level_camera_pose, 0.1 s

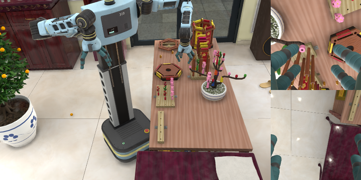R -248 627 970, 0 100 0, 100 0 4, 112, tips 19 -66 131, 19 66 131, -19 66 131, -19 -66 131. L 249 929 1396, 6 98 18, -89 -3 45, 50, tips 19 33 131, 19 -33 132, -19 -33 132, -19 33 132. Base. Camera 1197, -6 64 77, 100 9 0
R438657492500600500600500504112t500500500i500500500m500500500r500500500 L562732599506598518411497545050t500500500i500500500m500500500r500500500 B500500500

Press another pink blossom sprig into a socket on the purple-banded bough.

L551746605507597522407498536049
